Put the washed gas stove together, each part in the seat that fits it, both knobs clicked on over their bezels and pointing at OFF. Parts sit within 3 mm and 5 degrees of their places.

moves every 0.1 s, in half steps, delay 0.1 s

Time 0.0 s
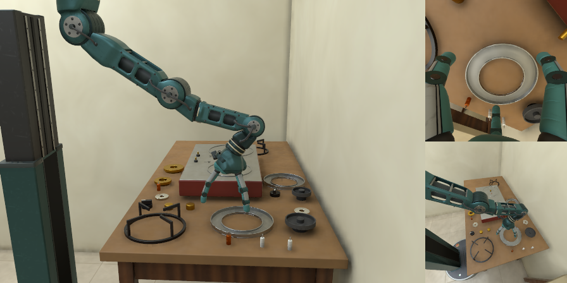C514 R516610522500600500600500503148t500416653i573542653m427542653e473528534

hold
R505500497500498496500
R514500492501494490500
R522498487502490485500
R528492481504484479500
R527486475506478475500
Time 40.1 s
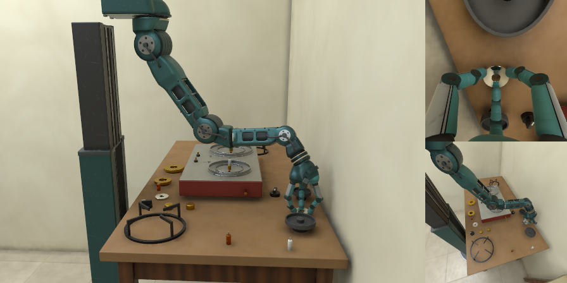C514 R575623532500600500424500565035t500474652i522513652m477513651e499563563

Ri493496498
R500500500t500504499i492496498m508496498
R498488501t500505498i491495497m509495497
R496470505500498500500t500506498i490494496m510494496
R485454518499494498500t500507497i489494495m510494495
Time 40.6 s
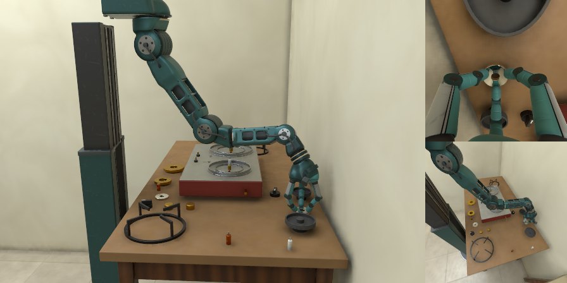C514 R575621533500600500424500565032t500476652i521512652m479512652e498564563

R471446533500492500500t500509496i488493494m511494494
R456444552500488500500i487493494m512493494
R446444565500482500500t500511495i486492493m513492493
R439452573501480502500
R437458577501480502500t500512495i485491492m514492493
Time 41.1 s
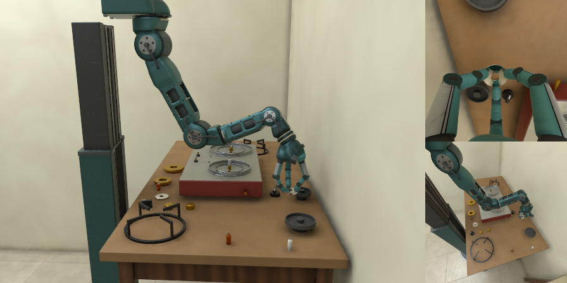C514 R562605549501600500415501553032t500476652i521512652m479512652e487571570

R435464578501480502500
R433466579501480502500
R433470579501480502500
R433472579501480502500
R431476580501480502500
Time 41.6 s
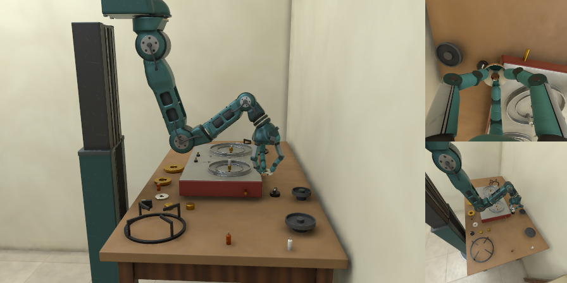C514 R544597570501600500407501537032t500476652i521512652m479512652e473576577

R431478580501478502500
R432480582501478502500
R432482582501480502500
R431486583501480502500
R431488583501478502500
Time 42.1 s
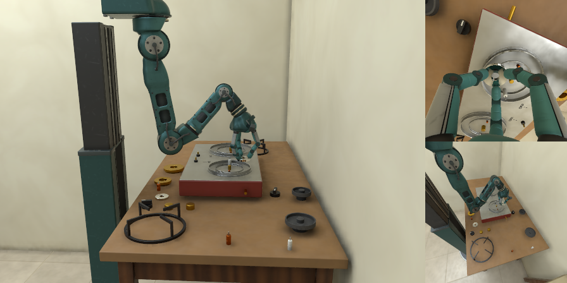C514 R527592589501600499402501520032t500476652i521512652m479512652e461578580

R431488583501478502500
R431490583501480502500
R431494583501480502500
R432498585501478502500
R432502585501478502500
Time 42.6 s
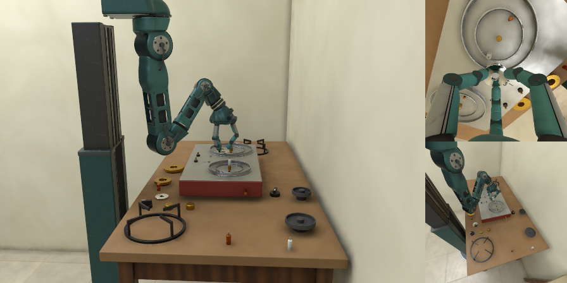C514 R509590611501600499400501500032t500476652i521512652m479512652e455578580

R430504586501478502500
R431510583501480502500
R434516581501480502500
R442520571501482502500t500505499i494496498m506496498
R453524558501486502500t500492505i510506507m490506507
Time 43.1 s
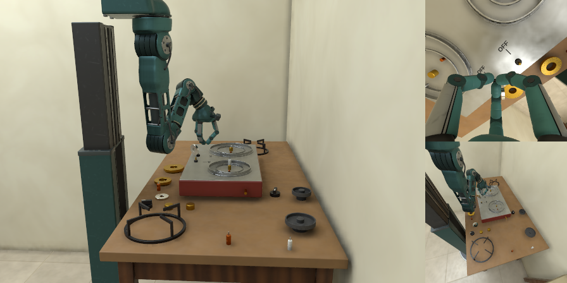C514 R491593631501600499402501482003t500488647i507504645m492505645e455578582

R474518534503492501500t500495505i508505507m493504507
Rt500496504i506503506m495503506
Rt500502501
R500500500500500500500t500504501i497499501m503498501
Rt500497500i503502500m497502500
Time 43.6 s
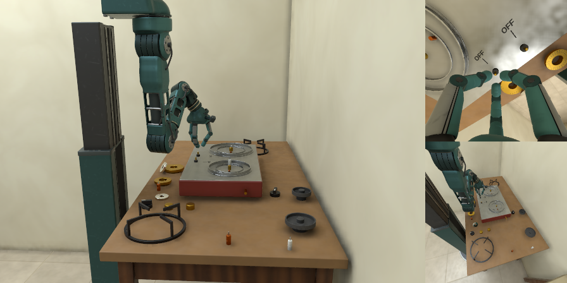C514 R488595636501600500402501479014t500485653i513508653m486508653e454578582

Rt500490500i508505500m492505500
Rt500484500i513508500m487508500
Rt500482500i516509500m484509500
Rt500485500i514508500m486508500
hold
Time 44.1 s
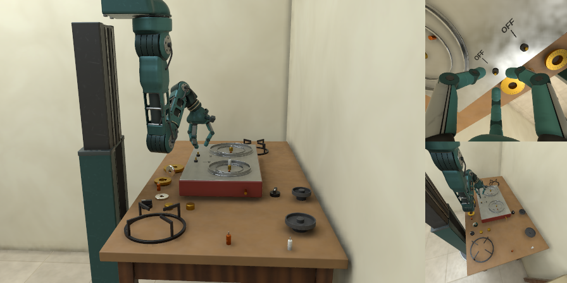C514 R488595636501600500402501479052t500465653i529517652m471517653e454578583

hold
hold
hold
hold
hold
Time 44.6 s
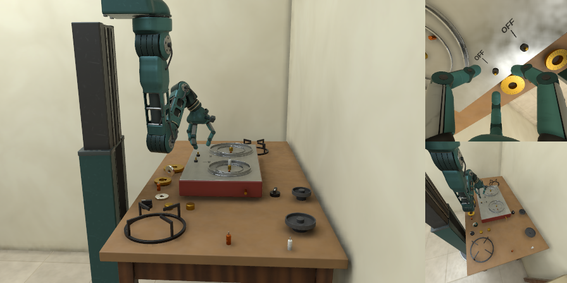C514 R488595636501600500402501479062t500461652i534519652m466520653e454578583

R502498496m501500500
R512492481500506500500t500506500i495497500m506497500
R525486464500516500500t500512500i490494500m511494500
R540486442500524500500t500512500i490494500m511494500
R551490425500530500500t500512500i490494500m510494500
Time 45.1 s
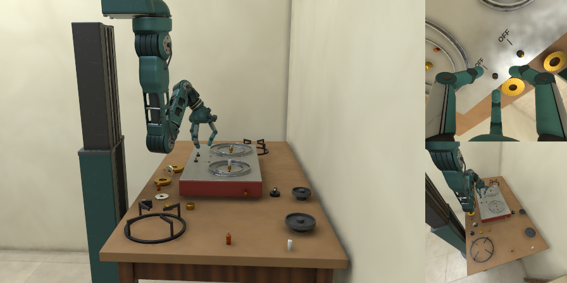C514 R494592627500600500400500491040t500472652i525515652m476514653e454578581

R548496425500534500500t500503499i496498499m504498498
R541500432500534500500t500507497i491495496m509495496
R539500433498534501500t500502500i497498500m502499500
R538500431498536501500t500504499i496498499m504498499
R534502436499534498500t500506498i493496497m508496497
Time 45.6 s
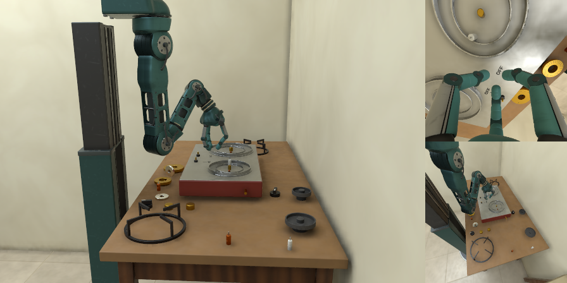C514 R504592610499600501402499520026t500478651i518511651m482511651e453578577

R531504435499532498500t500499501i501501501m499501501
R534506424499530498500t500502500i496498499m503498499
R537506413497528499500t500496502i504503503m495503503
R537508401498526501500t500498501
R536508397500524500500
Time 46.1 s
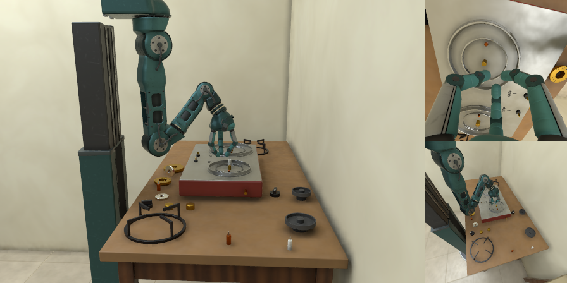C514 R513594588499600501411499546025t500478652i517510652m483510652e451578577

R533510395499524498500
R527510393497524499500
R522512392497524499500
R520512393497524499500
R516512390497526499500
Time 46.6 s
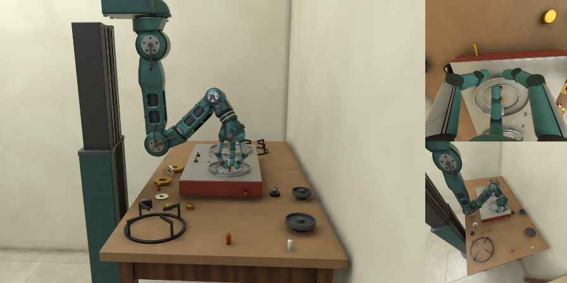C514 R520597557499600501425499567027t500478652i519511652m481511652e454578577

R512514391497526499500
R507516391499526498500
R505516390499524498500
R499516389497524499500
R496516391497526499500
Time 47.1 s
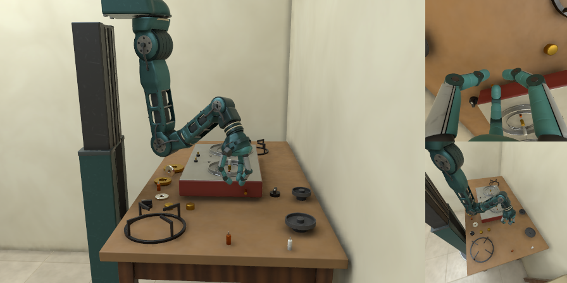C514 R521601530500600501441499581027t500478652i519511652m481511652e462577572

R491518391497526499500
R488518393498526501500
R483520394498526501500
R482522395497524499500
R478524397497524499500
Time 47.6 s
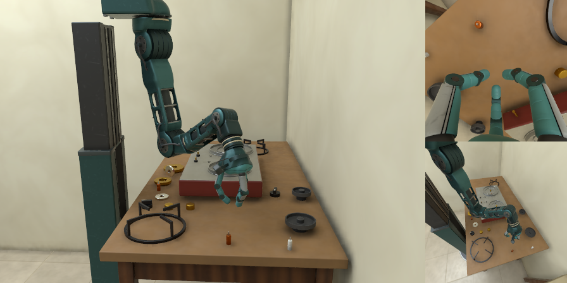C514 R517606502500600501462499593027t500478652i519511652m481511652e468575561

R477526402498524501500
R479526422498518501500
R486522445498512501500
R494514474497506499500
R499504491
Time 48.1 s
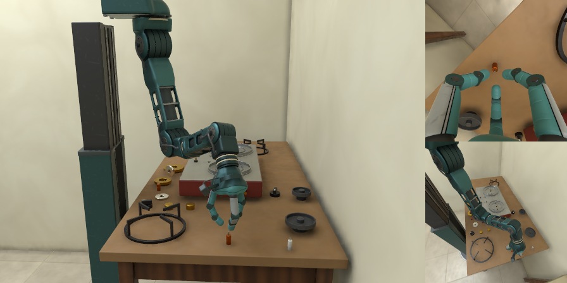C514 R512612483500600501476499597027t500478652i519511652m481511652e471572552

hold
hold
hold
R501512502
R501524502500502500500
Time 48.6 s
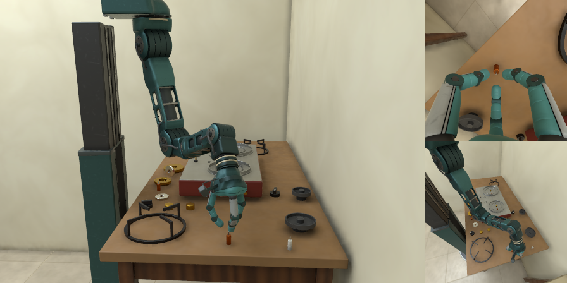C514 R513614484500600500476500597027t500478652i519511652m481511652e471572552

R501534502
R500538500t500502500i498499500m502499500
R498534501t500504500i496498500m504498500
R498526501t500504500
R500514500t500504500i496498500m504498500
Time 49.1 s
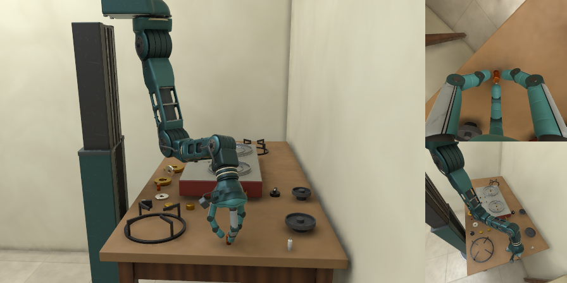C514 R513622484500600500477500597021t500481652i516509652m484509652e470573554

Rt500504500i496498500m504498500
Rt500504500i496498500m504498500
Rt500504500i496498500m504498500
Rt500504500i496498500m504497500
Rt500504500i499500500m501500500
Rt500503498i495497497m505497497
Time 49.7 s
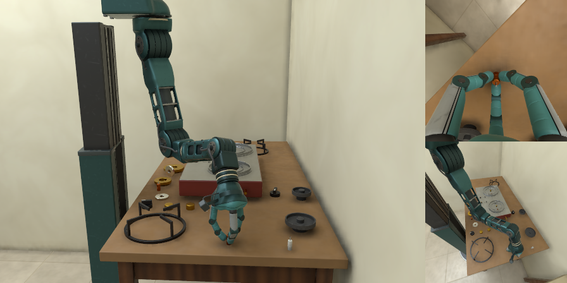C514 R513622484500600500477500597011t500487653i512507653m488507653e470573554

Rt500507496i490494494m510494494
R500498500t500510494i485492491m515492491
R500482504501498502500
R500462512t500509495
R503446536500492500500
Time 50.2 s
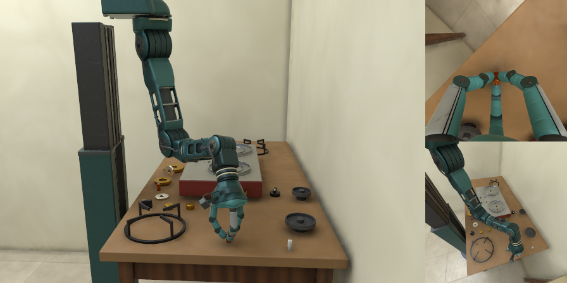C514 R513618485500600500476500597009t500487652i511506652m489506652e470573554

R504442561500486500500m513493492
R505446583500482500500
R506452596500478500500
R506460604502476499500
R507464605503476501500
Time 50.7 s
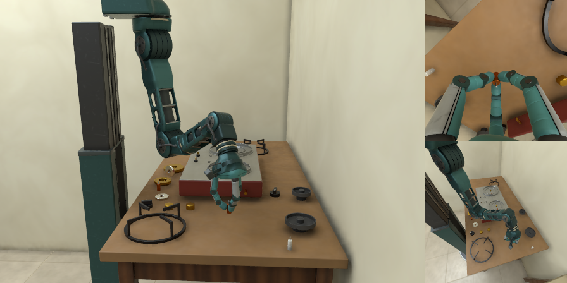C514 R514605506500600499460501592009t500487651i511506652m489506652e465576565

R507468605503476501500
R508470607501476502500
R508474607501476502500
R507476610502476499500
R507480610502476499500
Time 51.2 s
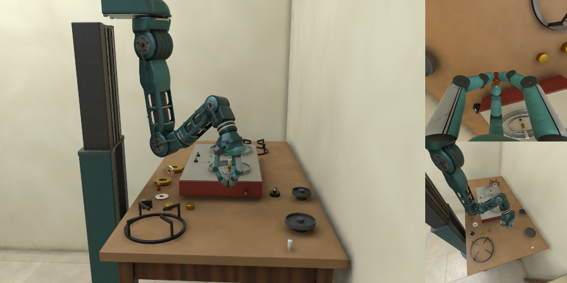C514 R516596538500600499439501579009t500487651i511506652m489506652e458578574

R507482610503476501500
R507482610503476501500
R507484610503476501500
R509486609503476501500
R510488610502474499500
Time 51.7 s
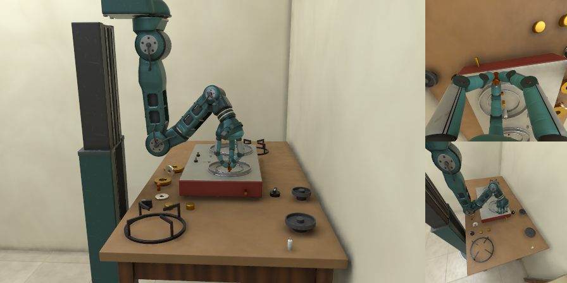C514 R518592566500600499423500564009t500487651i511506652m489506652e455578577

R508490612502474499500
R508492612503476501500
R509492613503476501500
R509494613501476502500
R509498613501474502500
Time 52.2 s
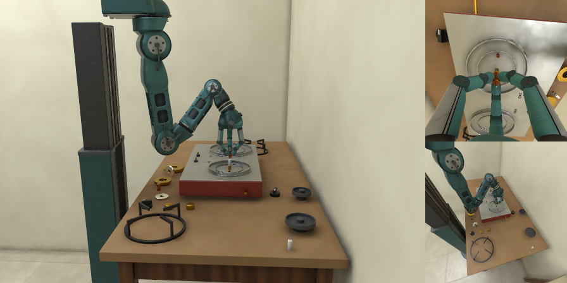C514 R520590596500600499411500545009t500487651i511506652m489506652e461578581

R509500613502474499500
R508502612502476499500
R507504610503476501500
R507508610503476501500
R509514609502476499500
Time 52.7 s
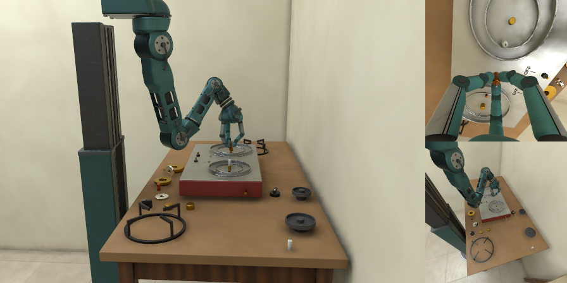C514 R521591625500600499403500523009t500487651i511506652m489506652e468575592

R508520607502476499500
R506526596503478501500
R505532571503484501500
R503534545502490499500
R502522520502494499500
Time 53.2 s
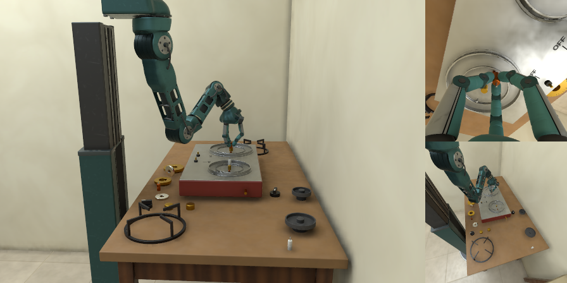C514 R523599645500600499400500508009t500487651i511506652m489506652e470573600

hold
hold
hold
R500500500
R500504500
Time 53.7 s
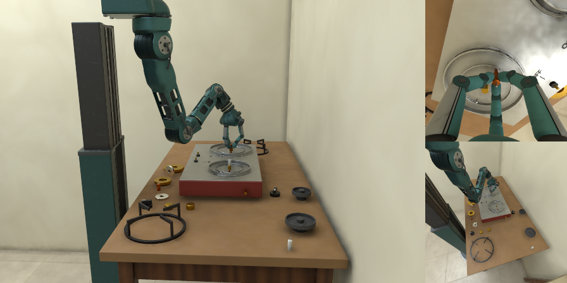C514 R523599645500600500400500508009t500487651i511506652m489506652e470573600

R500508500
R500512500
R500512500
R500510500
R500510500
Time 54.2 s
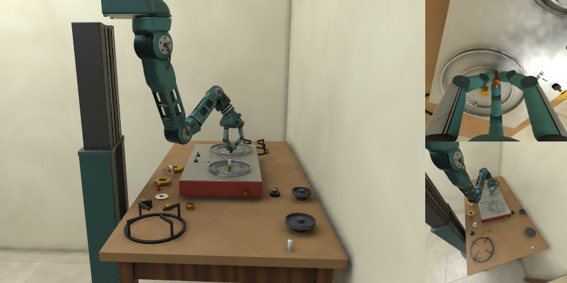C514 R523602645500600500400500508009t500487651i511506652m489506652e469574599

R500512500
R499510498
R499506498
R500502500
hold
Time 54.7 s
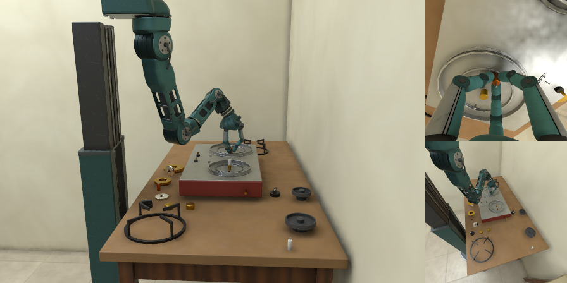C514 R523604645500600500400500508009t500487651i511506652m489506652e469574598

hold
R500500500t500504498i493496496m507497497
R500498500t500501500i499500500m501500500
Rt500499500i501500500m499500500
R500496500t500498500i501501500m499501500
R500478500t500498499i502501499m498501499
R501460497t500497499i502501499m498501499
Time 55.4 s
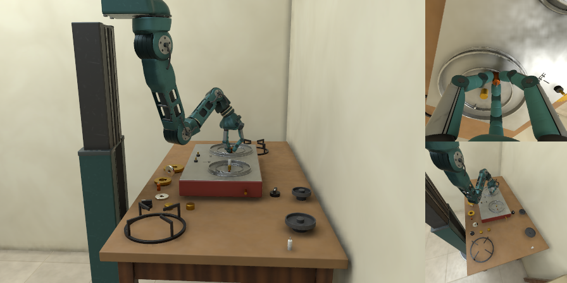C514 R523602645500600500400500508013t500485652i513508652m487507652e469574599

R503456486500502500500i502501500m498501500
R505462469500506500500t500497500i503502500m497502500
R511474440500510500500t500496501i504502501m496502501
R516484414498514501500
R520490397498518501500m497502500
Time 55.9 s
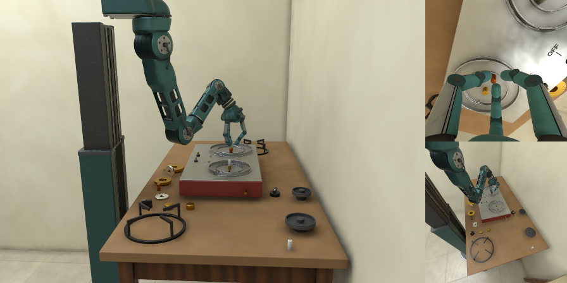C514 R525593633500600500401500515023t500480652i517510652m483510652e471574596

R521494390500520500500m498501500
R519500391500518500500
R519502391497518499500
R519504391497518499500
R519504391498518501500
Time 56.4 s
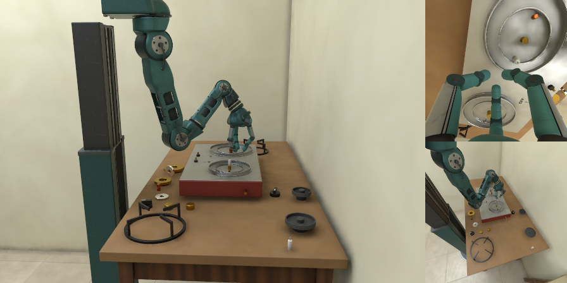C514 R531593601500600500406500533025t500479652i518510653m482511652e468576585

R521506390500518500500
R522508392499518498500
R520508393497518499500
R520508393497518499500
R520508393499520498500
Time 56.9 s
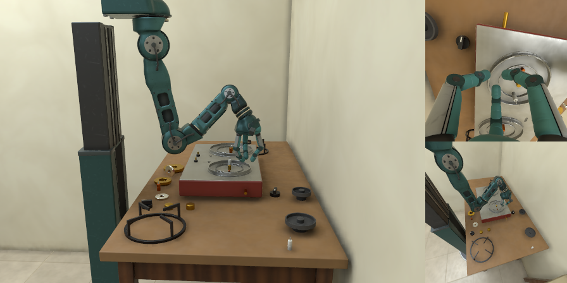C514 R536595572500600500413500548025t500479652i518510653m482511652e468577579

R520510393499520498500
R520510393498518501500
R521512390498518501500
R520512393499518498500
R520512393499518498500
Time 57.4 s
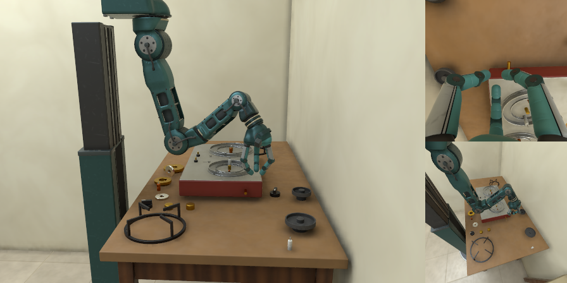C514 R541598543500600501422499563025t500479652i518510653m482511652e473575571

R519512391497518499500
R519514391497518499500
R520516393497518499500
R521516394498518501500
R521516394500518500500
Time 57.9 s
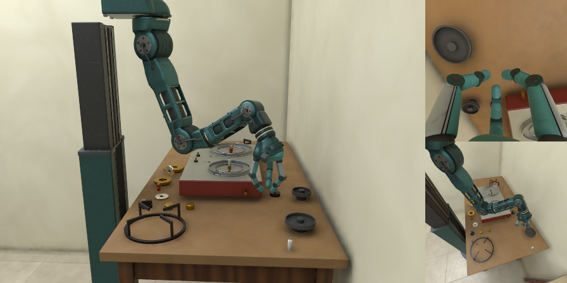C514 R546602517499600501432499574025t500479652i518510653m482511652e482571560

R520518393499518498500
R518520394497518499500
R520520393497518499500
R522522396499518498500
R522526403499518498500
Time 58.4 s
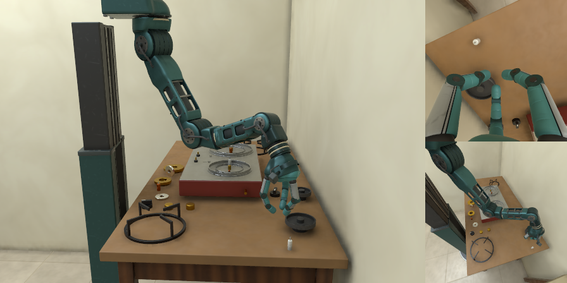C514 R551608485500600501447499585025t500479652i518510653m482511652e492561544

R517528423497514499500
R512524446497510499500
R505516474
R503504493
hold
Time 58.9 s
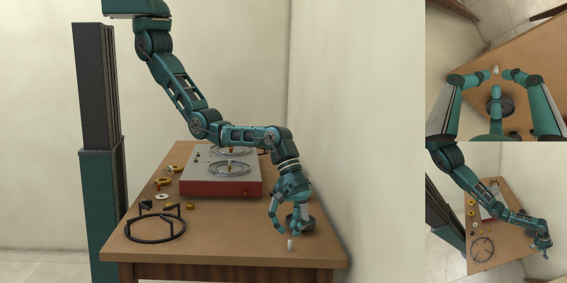C514 R553612475500600501453499588025t500479652i518510653m482511652e497553536

hold
hold
hold
R501512502
R499524503
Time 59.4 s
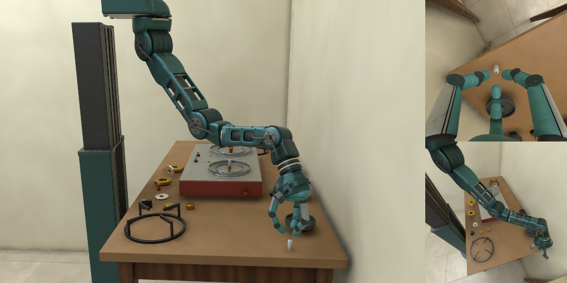C514 R553614475500600500452500588025t500479652i518510653m482511652e497553536

R499534503
R500538500t500502500i497499500m502499500
R502534499t500504500i496497500m504498500
R500526500
R500514500t500504501i495497500m504498500
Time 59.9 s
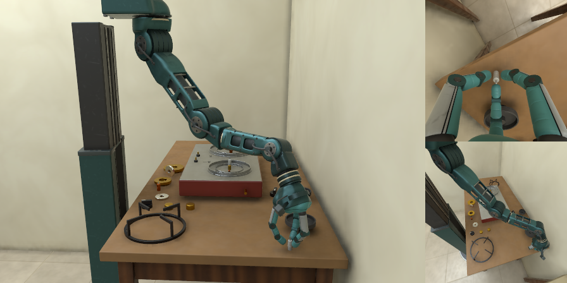C514 R553622475500600500452500588018t500483652i515508653m484509652e498552535

Rt500504501i495497500m504498500
Rt500504500i495497500m504498500
Rt500506500i495497500m504498500
Rt500506500i495497500m504497500
Rt500502498i496498497m503498498
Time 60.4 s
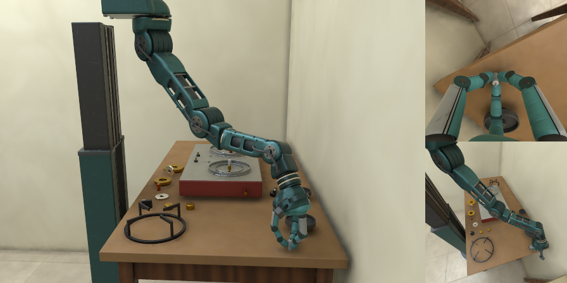C514 R553622475500600500452500588009t500487654i510506654m488507653e498552535

Rt500505496i492495494m507496495
Rt500507495i489494492m510494493
R501498502i490494494
R499482505
R498466513500498500500i491495495m509495496
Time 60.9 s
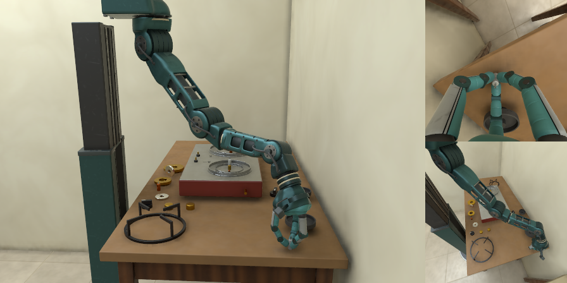C514 R553620476500600500452500588007t500488652i509505652m489506652e497553536

R494456536500494500500
R491454563500492500500
R487458587500490500500
R485460600501488502500
R483466605501486502500
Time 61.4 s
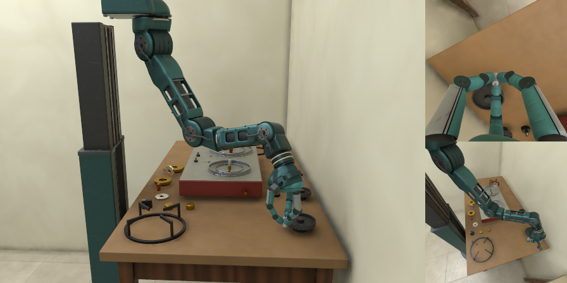C514 R550608496500600499445501583007t500488652i509505652m489506652e490564548

R483470605501486502500
R483474605501488502500
R484476607501488502500
R484478607503486501500
R484480607503486501500
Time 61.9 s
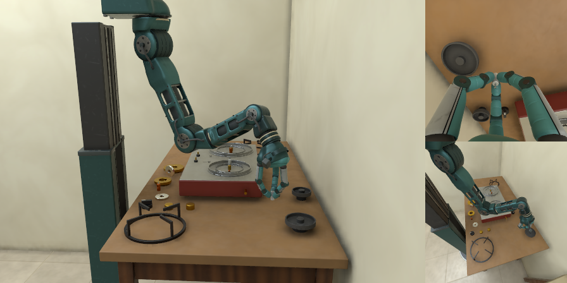C514 R546602524500600499435501576007t500488652i509505652m489506652e482572563

R485482609501488502500
R485484609501488502500
R484484607503486501500
R484484607503486501500
R484486610501486502500
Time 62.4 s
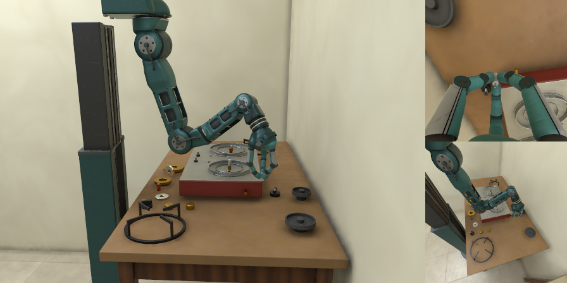C514 R542598550500600500427500568007t500488652i509505652m489506652e475575573

R485488609500486500500
R484488607500488500500
R483488608503488501500
R484490607503486501500
R485492609501486502500
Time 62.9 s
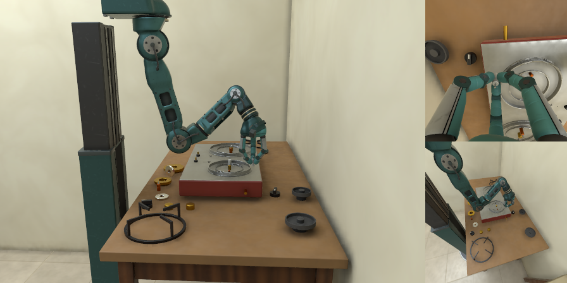C514 R538594579500600499419501559007t500488652i509505652m489506652e471576581

R485492609501486502500
R484492607503486501500
R484494607503488501500
R484494607501488502500
R484496610500486500500
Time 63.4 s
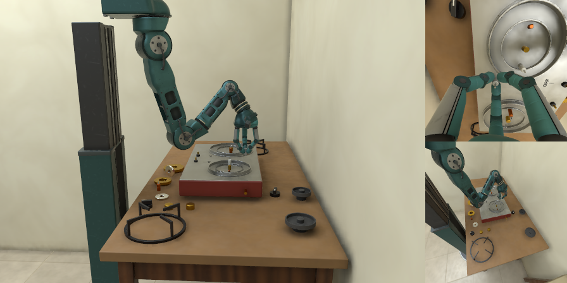C514 R534593608500600499413500549007t500488652i509505652m489506652e473575590

R485496609502486499500
R484498607503486501500
R483500608501486502500
R483502608500488500500
R485504609502488499500
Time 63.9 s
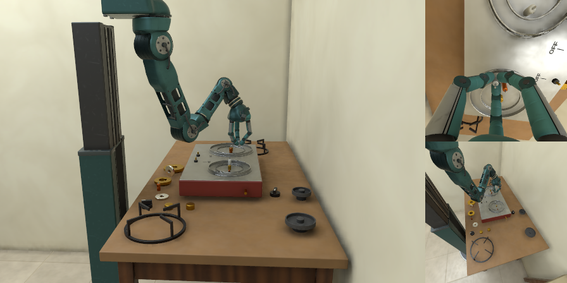C514 R529592637500600499407500537007t500488652i509505652m489506652e476571603

R485506609503486501500
R484508607503486501500m509494494
R484514602502488499500
R486520597500488500500
R488524574501490502500
